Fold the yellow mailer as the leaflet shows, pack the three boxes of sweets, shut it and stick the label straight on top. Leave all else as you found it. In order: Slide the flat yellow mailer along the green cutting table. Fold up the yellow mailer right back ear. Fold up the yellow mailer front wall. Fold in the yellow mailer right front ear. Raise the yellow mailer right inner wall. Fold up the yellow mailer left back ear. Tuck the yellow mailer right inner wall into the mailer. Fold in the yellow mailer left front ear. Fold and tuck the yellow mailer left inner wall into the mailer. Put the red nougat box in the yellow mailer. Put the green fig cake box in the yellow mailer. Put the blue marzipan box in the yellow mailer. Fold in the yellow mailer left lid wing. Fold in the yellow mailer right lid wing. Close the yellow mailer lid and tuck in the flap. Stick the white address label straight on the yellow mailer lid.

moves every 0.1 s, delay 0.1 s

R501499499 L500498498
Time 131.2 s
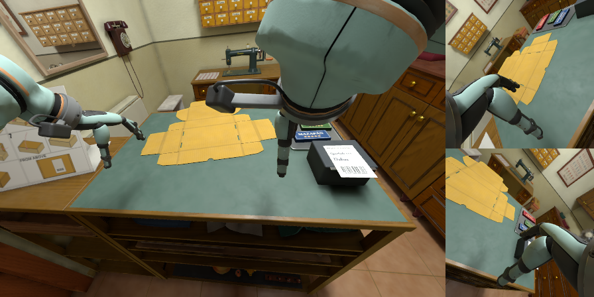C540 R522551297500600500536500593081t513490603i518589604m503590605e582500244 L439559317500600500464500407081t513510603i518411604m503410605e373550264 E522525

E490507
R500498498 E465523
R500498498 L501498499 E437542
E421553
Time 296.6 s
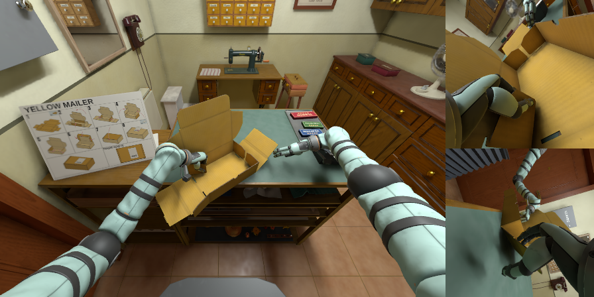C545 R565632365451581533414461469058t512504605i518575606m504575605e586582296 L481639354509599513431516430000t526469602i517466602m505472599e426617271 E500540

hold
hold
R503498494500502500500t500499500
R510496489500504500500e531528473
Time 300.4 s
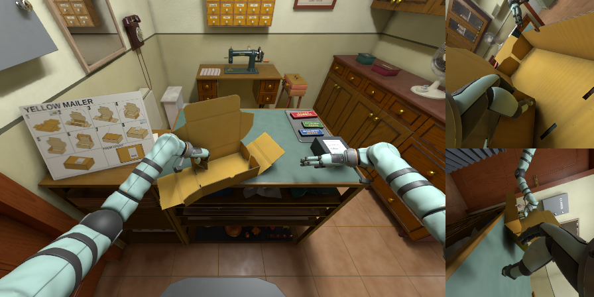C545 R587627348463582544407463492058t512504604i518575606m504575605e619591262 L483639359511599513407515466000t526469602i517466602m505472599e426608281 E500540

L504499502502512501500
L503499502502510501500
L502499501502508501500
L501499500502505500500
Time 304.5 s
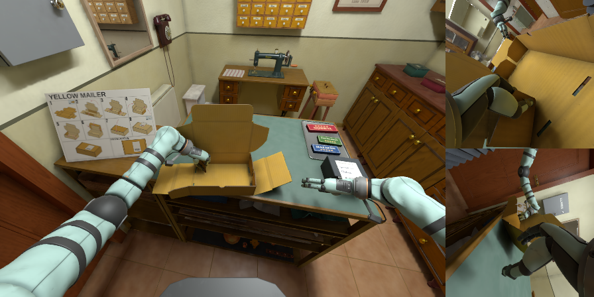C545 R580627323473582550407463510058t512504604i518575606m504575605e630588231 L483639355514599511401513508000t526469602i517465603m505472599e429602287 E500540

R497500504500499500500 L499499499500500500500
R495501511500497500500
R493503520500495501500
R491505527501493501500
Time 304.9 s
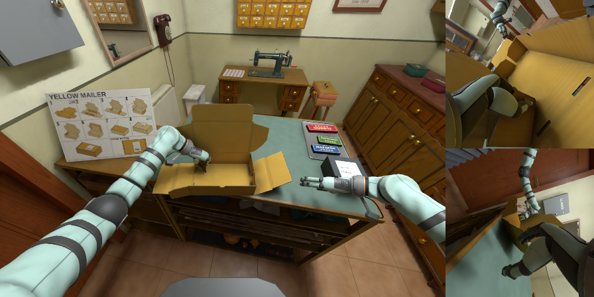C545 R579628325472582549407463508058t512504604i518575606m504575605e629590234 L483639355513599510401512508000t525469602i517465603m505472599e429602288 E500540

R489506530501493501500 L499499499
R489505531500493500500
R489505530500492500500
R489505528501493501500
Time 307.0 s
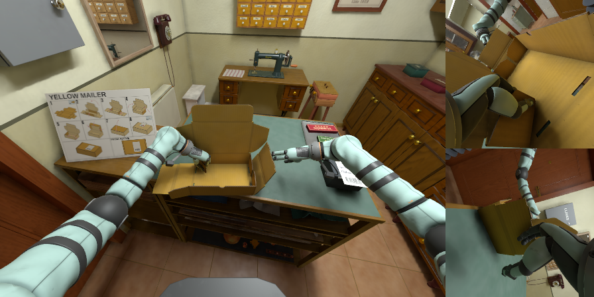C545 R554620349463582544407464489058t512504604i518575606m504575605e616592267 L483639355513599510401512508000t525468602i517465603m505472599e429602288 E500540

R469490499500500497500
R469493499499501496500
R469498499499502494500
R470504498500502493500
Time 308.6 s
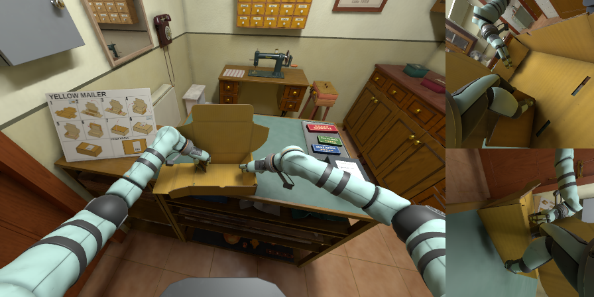C545 R530635348500584553400499502042t513515605i517567605m504571605e606593277 L483639355513599510401513508000t525468602i517465603m505472599e429602288 E500540

R499502501500501497500t500505499i500493499m500495499
R498502501500500497500t499498500i500501500m500497500
Rt500499500i500500501m500500501
R499500500500500499500t499496501i500502501m500499501
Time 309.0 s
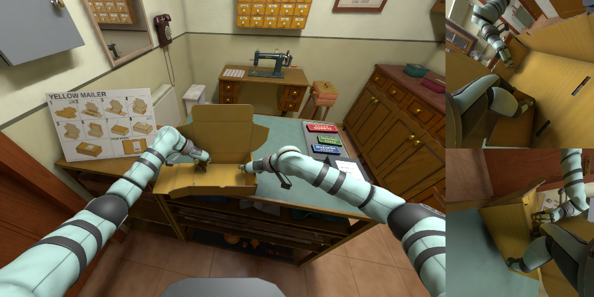C545 R530637349504584553400504502031t513519604i518561605m504565605e605593278 L483639355513599510401513508000t525468602i517465603m505472599e429602288 E500540

R499499500500501499500t500498501
hold
hold
hold
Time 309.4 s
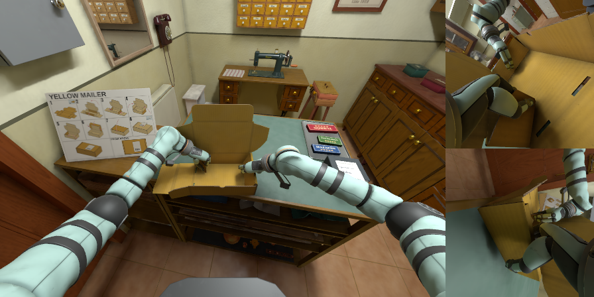C545 R530637349506584553400505503036t513516605i518564606m504564606e604593279 L483639355513599510401513508000t525468602i517465603m505472599e429602288 E500540

L499500499
L499499499
Ri500499499 L499497499
R500499499 L499496499
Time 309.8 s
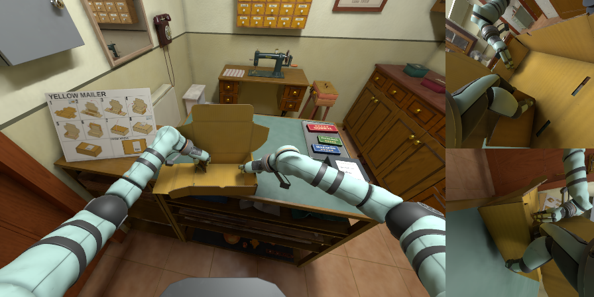C545 R530637349506584553400505503036t513516605i518564606m504564606e604593278 L483639355513599510401513508000t525468602i517465603m505472599e429602287 E500540

hold
Ri500498500 L500497499
hold
Ri501498500 Li496518488m500501499
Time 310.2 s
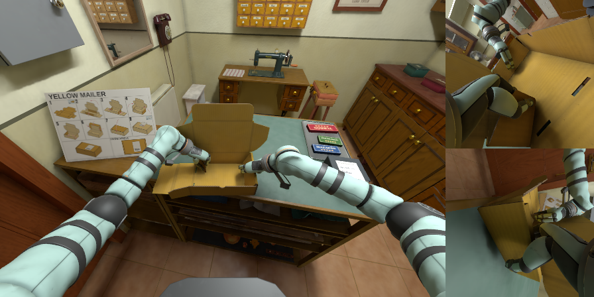C545 R530637348506584553400505503036t513516605i517564605m504564606e605593278 L483638355513599510401513508000t525469602i517465603m505472599e429602287 E500540

Ri501498500
hold
Ri500497500 L500498499500500500500
L500498500499500500500
L500497500498500499500
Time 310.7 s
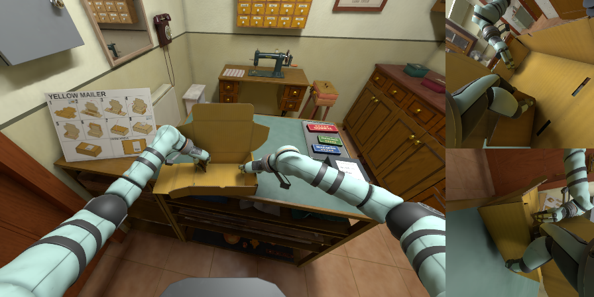C545 R530637348506584553400505503035t513516605i518563605m504564606e605593278 L483638355513599509401512508000t525469602i517465603m504472599e429602287 E500540

L499497499498500499500
hold
R500499499
Ri500499500 L500498499
hold
Rt500503500m500497500
R501499499497500500500t500506500i499500500m500494500
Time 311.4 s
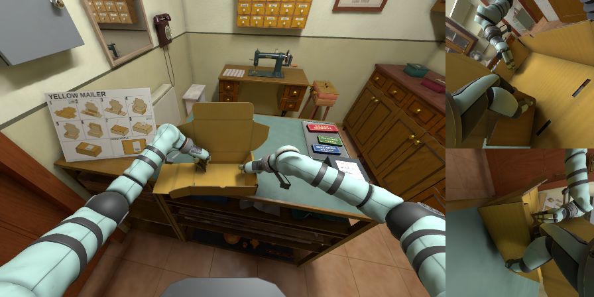C545 R530637348506584553400505503035t513516605i518563605m504564606e605593278 L483638355514599506401513508000t525469602i517465603m504472599e430601288 E500540

R502499500494500500500i499500500
R502499501492500500500t500505500i500499500m500494500
R501500500491500500500t500505500i501500500m500500499
R501502500491500500500t500503499i501498500m500498499
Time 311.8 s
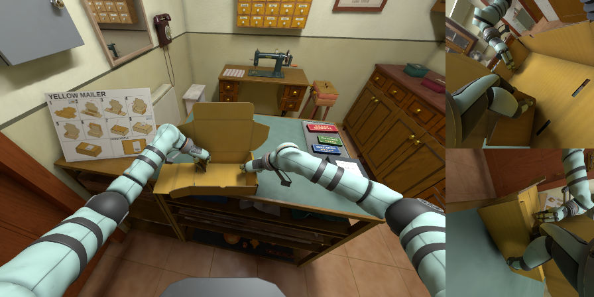C545 R530637348506588546400505503027t513521605i517563605m504559606e604591280 L483638355514599506401513508000t525469602i517465603m504472599e430601288 E500540

R501505500491500500500t501513496i500491498m500495498
R500507500492500500500t502524491i499483496m500490497
R500507500494500500500t504530485i499479493m500487496
R499504499496500500500t504526487i499484495
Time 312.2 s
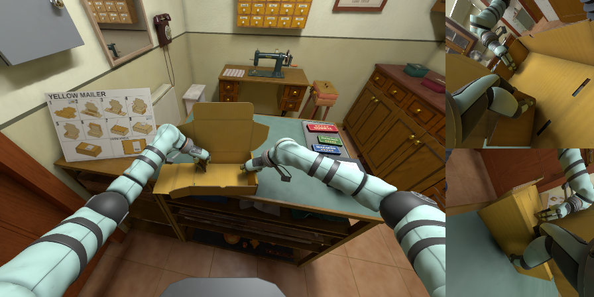C545 R531640349506594534400505502014t513529603i517556604m504555604e601590283 L483638355514599506401513508000t526469602i517465603m504472599e430601288 E500540

Rt505526487i500485495m500490497
hold
R498502499
R499502499500500504500
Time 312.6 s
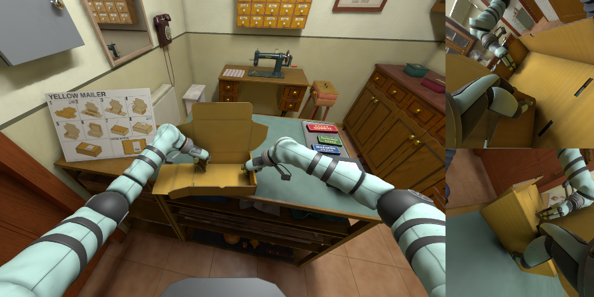C545 R531640349505595531400505502004t512534602i518550603m503550603e601590284 L483638355514599506401513508000t526469602i517465603m504473599e430601289 E500540

R499502499500500509500
R499501499500500512500
R500501499500500513500
R499500499501500509500
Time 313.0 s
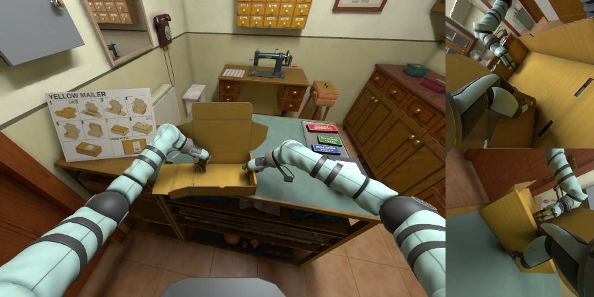C545 R531640349492595531400491502004t512534601i518550603m503551604e602592281 L483638355514599506401513508000t526469602i517465603m504473599e430600289 E500540

R498500499501500505500
Rm501491495
hold
hold
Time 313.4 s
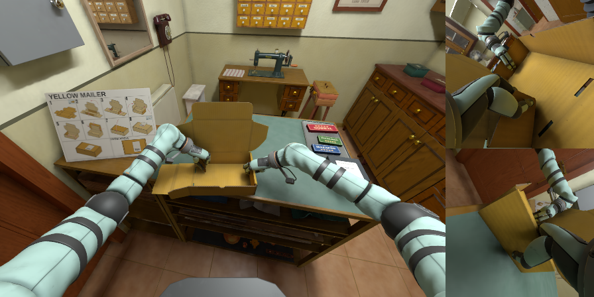C545 R531640349486594531401485502004t512535601i518550603m503551604e603595279 L483638355514599506401513508000t526469602i517465603m504473599e430600289 E500540

R497500498505501494500
R496500497510501489500
R496500497512501488500
R496500497514501489500 L500499499
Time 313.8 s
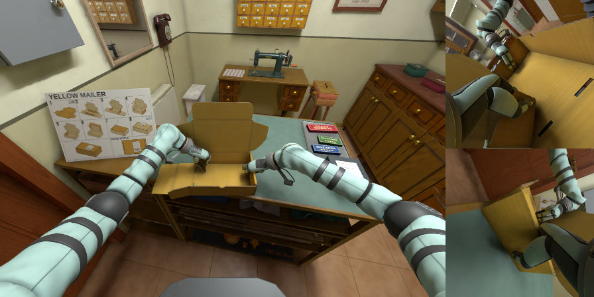C545 R531640349497592540400496502004t512534601i518550604m504551604e604593279 L483638355514599506401513508000t526469602i517465603m504473599e430600289 E500540

R496499497515501492500
R497499497516500496500
R498499497517500499500
R498500497517500500500
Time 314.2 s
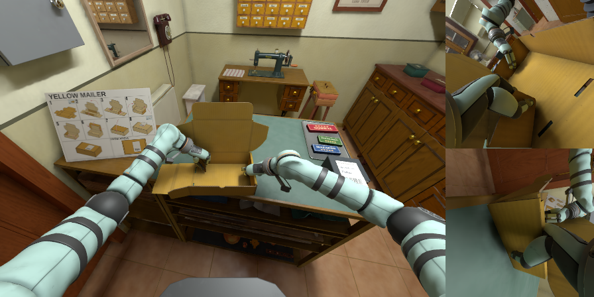C545 R531639349506581558400505504004t514533602i518549603m504550603e605595276 L483638355514599506401513508000t526469602i517465603m504473599e430600289 E500540

R499504497512499500500t503525487m500493497
R500509498t502526486i499489495m500494498
R500512498
R500512498t501520491i499491496m500496498
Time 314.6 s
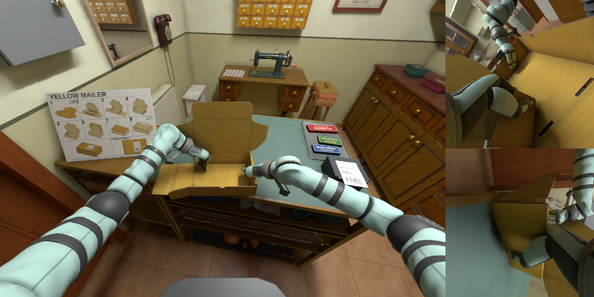C545 R531639349507576564400505505004t515532603i518548603m504549603e605599274 L483638355514599506401513508000t526469602i517465603m504473598e430601289 E500540

R501512498t501507497i500497499m500499499
R501511498t501500500i500501500m500501500
Rt501499500i500502500m500502500
Ri500502500
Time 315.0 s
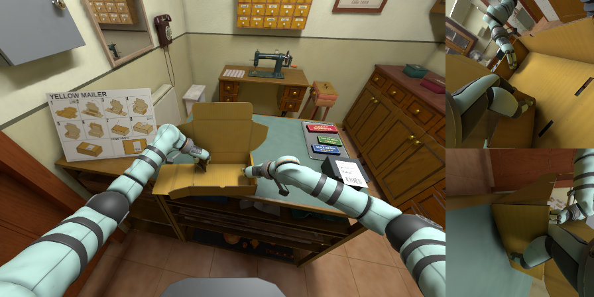C545 R531640349507577564400506505008t513529603i518549603m503549603e605599274 L483638356514599506401513508000t526469602i517465603m504473598e431600290 E500540

Ri500501500m500500499
Rt502502499i500499500m500499500
Rt502503499i500497500
hold
Rt502504499
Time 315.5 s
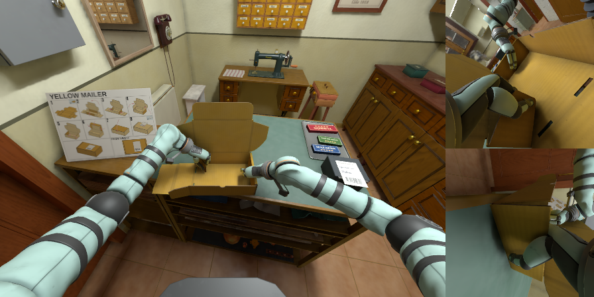C545 R530640349507577564400505504009t514528603i518549603m503550603e605599274 L483638356514599506401513508000t526469602i517465603m504473598e431600290 E500540

hold
Rt503505498
hold
Ri500501500m500501500
R503507499505499501500
R503505499502499501500t502503498i500503500m500503500
R503500500499499501500t502502498m500503500
R503494500497499501500t502501498
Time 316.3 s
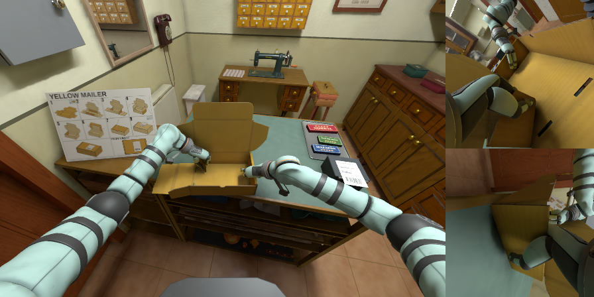C545 R531640349507578562400505505009t515528603i518549603m503551603e605598275 L483638356514599506401513508000t526469602i517465603m504473598e431600289 E500540

R502488500495499502500t500494501i500507501m500506501
R500483498493499502500t499493502m500505501
R499481496493499501500t497488503i500510502m500508502
R499480495492499502500t497494502i500505501m500504501
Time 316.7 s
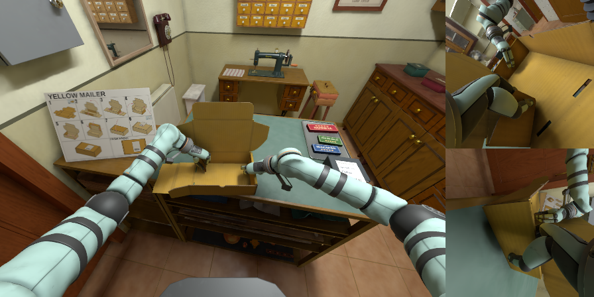C545 R531636348506584554400504503018t516525602i518555604m503556604e606593277 L483638355514599506401513508000t525469602i517465603m504473599e430600288 E500540

R499480495491500502500t497491501i500508501m500508501
R499481496491500502500t498497500i500502500m500502500
R499482496491500502500t499493500i500507500m500507500
R499482497491500501500t500498500i500502500m500501500 Lm501501499
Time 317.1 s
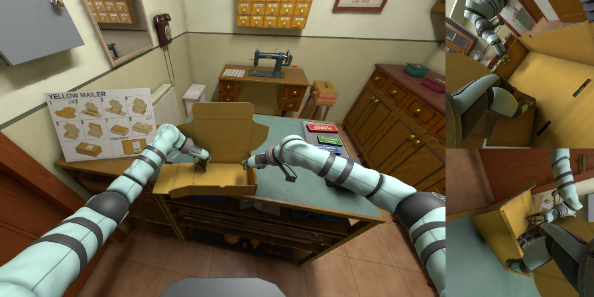C545 R531628346503590543400502503035t513516604i518563605m503563605e607586281 L483638355514599507401513508000t525469602i517465603m504473599e430601288 E500540

R497484497491500501500t500493500i500507500m500507500
R493487497491500501500t500498500i500502500m500502500
R488492498491500501500t500493500i500507500m500507500 Lm500502498
R484497500491500501500t500498500i500501500m500502500
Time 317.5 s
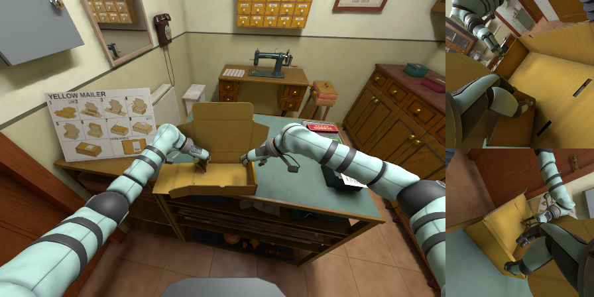C545 R529622345501595530400501502045t513511604i518568605m503568605e606580284 L483638355514599507401513508000t525469602i517465603m505473598e430601288 E500540

R481499500491500500500t500493500i500506500m500506500
R481499500491501500500t500498500i500501500m500501500
R481500500491501500500t500493500i500507500m500507500
R482500500491500500500t500498500i500502500m500502500
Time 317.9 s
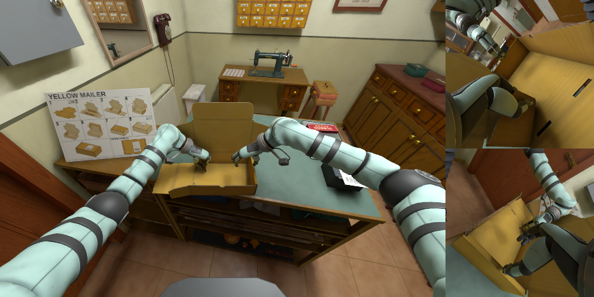C545 R522622344501599516400500503055t512506604i518573605m503573605e598579290 L483638355514599507401513508000t525469602i517465603m505473598e430601288 E500540

R482500500492500500500t500493500i500507500m500507500
R483503500493501500500t500498500i500502500m500502500 Lm500501500
R486510499495501501500t500493500i500507500m500507500
R490516499497500501500t500498500i500502500m500503500
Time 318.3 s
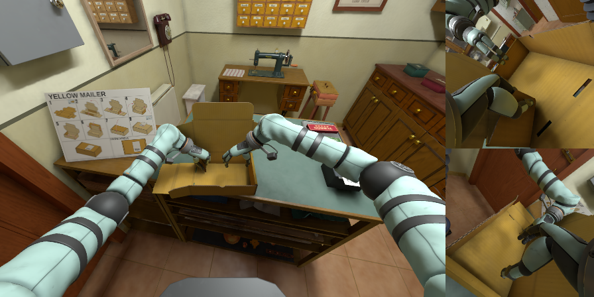C545 R514623345501600503400501503066t512500604i518578605m503578605e590579295 L483638355514599507401513508000t525469602i517465603m505473598e430601288 E500540

R492521498t500493500i500507500m500507500
R494525497t500497500i500502500m500503500
R495525498t500493499i500506499m500507500
R495523498t500497500i500502500m500503500 Lt488482492i497514491
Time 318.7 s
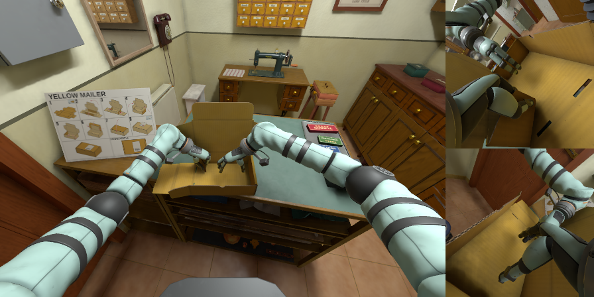C545 R510633344500600500400500503078t512494605i518585605m503584605e585584295 L483638355514599507401513508000t525469602i517465603m505473599e430601288 E500540

R497520498t501496499i500505498m500504500 Lt495494499i499505498
R499517499 Lt500501500i500499500m500499500
R500512499 Lt499501500m500498500
R500509498t500499500m500502500 Lt498501500i500498501m500497501
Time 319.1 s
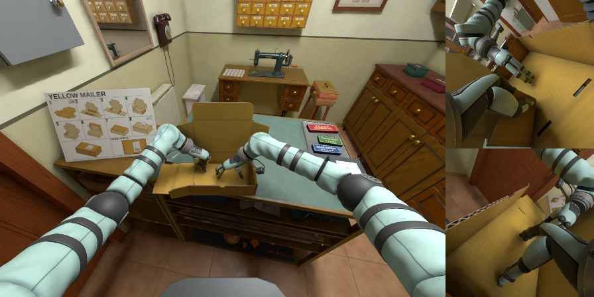C545 R509642344500600500400500503081t513490604i518588604m504588605e582589293 L483638355514599507401513508000t527470602i517464603m505473599e430601288 E500540

R500509499 Lt498501500i500497501m500497501
L499498500500499500500i500496501
L497495499501496500500t494508501i501484500m499486503
Rm500503502 L495491498501492500500t490504501m499487503
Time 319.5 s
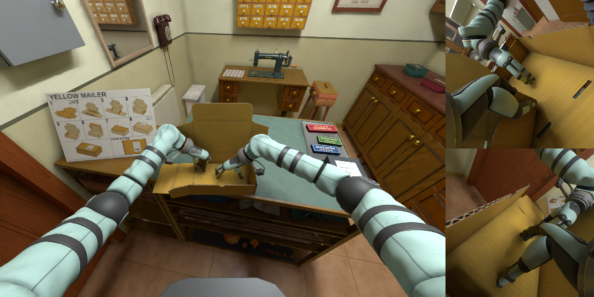C545 R508643345498600501400498504081t513489603i518589604m503588604e581590294 L483638356514599507401513507000t527473602i517464603m505470599e430601289 E500540

L492487495502488500500t488509501i501481499m499482504
L490483493503484499500t491503501i500492501m500488503
L490483494501481499500t495508501i500492502m500486503
Rm500504501 L492484495499481499500i500496502m500490502
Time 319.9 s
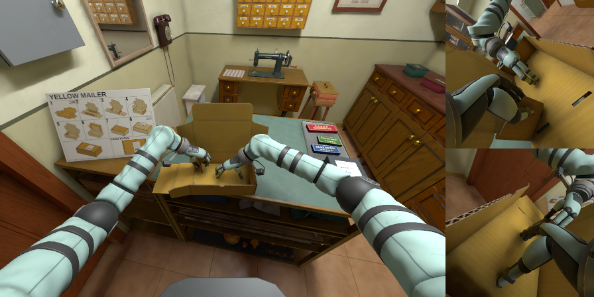C545 R508643345497600501400497504081t513489603i518589604m504588605e581590294 L480633354512598513401513490020t516481604i518445604m503452603e422605284 E500540

Rt499501500 L493485496499481499500t499507501i500495501m500490501
L493486496499481499500t499504500i500497500m500495500
Rm499505501 L493487495498481499500t499504500i500496500m500495500
Rm499505502 L493487496498481499500e495505492
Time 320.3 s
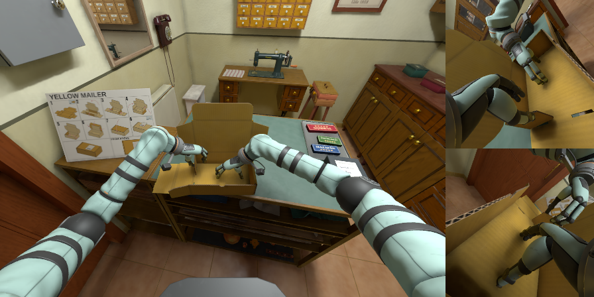C545 R508643345497600501400497504081t513489603i518589604m504589605e581591294 L477626352509598515409514461035t514488605i518440606m503441605e416608279 E500540

L492488496498481499500i500496500m500496500
L493490497498482498500i500496500m500496500
Rm499505501 L494493498498486499500t499500500
L495495499499490499500t500498500
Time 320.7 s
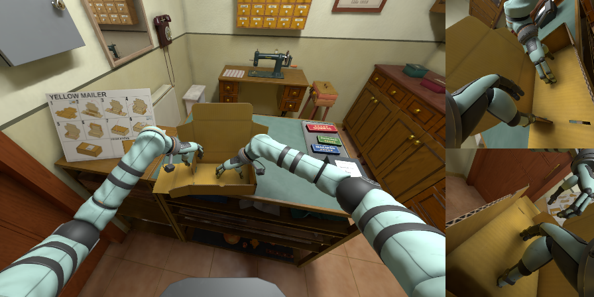C545 R508643346497600501400497504081t513490603i518589604m504589606e581591294 L474621350507599515424514437041t513490605i518436606m503436605e413610276 E500540

Rm499506500 L497497499499495499500t500497500
hold
L499499501500500500500
hold
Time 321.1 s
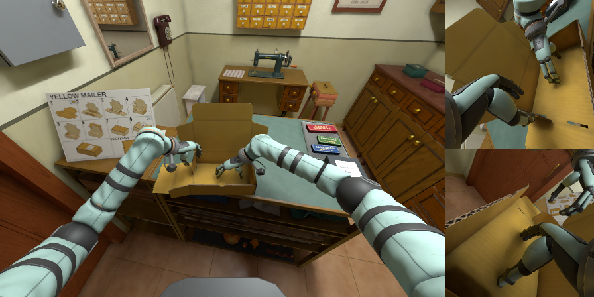C545 R508643346497600501400497504081t513490603i518589604m504589606e581591294 L473620349506599514431514429041t513488605i518435606m503435605e413610275 E500540

hold
Rm499506499
hold
Rt500501499
Rt500502500m499507500
hold
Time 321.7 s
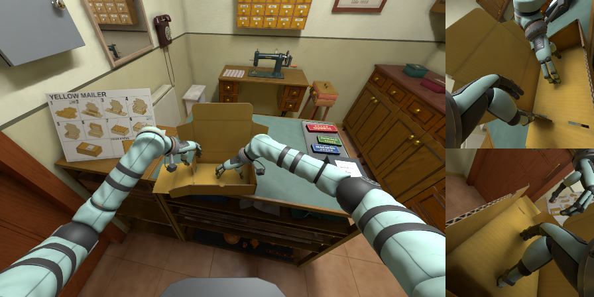C545 R508643345497600501400497504081t513489603i518589604m504589605e581591294 L473620349506599514430514430040t513487605i518435606m503435605e413610275 E500540

Rt500504501
Rt500505501
Rt500506501
Rm498506500
Rt500504501
hold
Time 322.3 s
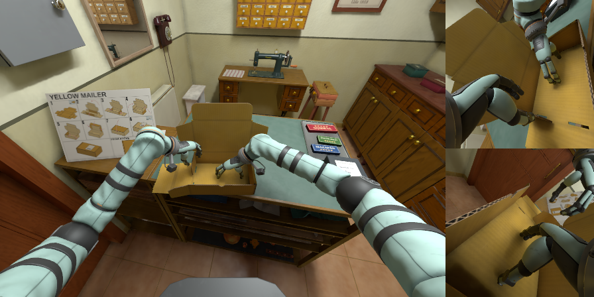C545 R508643345498600501400498503081t513492603i518589604m503593605e581590294 L473620349506599514430514430040t513487605i518435606m503434605e413610275 E500540

hold
Rm499502500
hold
Rm499501501
Rt501504501
Rm499500501
hold
Rm499499501
hold
Rm500498502
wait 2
Rm500497502
hold
